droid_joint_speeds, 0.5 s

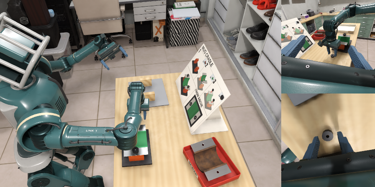R joints 85 29 -93 91 -94 85 0, 484 -103 33, 0 0 -100, 89 -45 -1, 46. L joints 38 44 -19 104 124 -64 110, 467 124 265, 11 -99 -7, -94 -8 -33, 110. Torso joints 380. Base. Camera 207 -893 997, 25 68 -69, 91 -41 -6

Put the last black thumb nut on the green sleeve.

[-0.02, -0.01, -0.06, -0.02, -0.02, -0.07, 0.00, 0.58, 0.00, 0.00, 0.00, 0.00, 0.00, 0.00, 0.00, 0.00, 0.001, 0.000, 0.000, 0.000]
